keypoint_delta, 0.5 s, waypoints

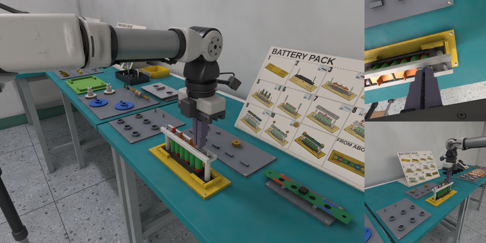R 38 306 507, 0 100 0, 59 0 -80, 3. Base. Camera 409, -1 45 89, 100 1 0

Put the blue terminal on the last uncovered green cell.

R500507500502500497497500504
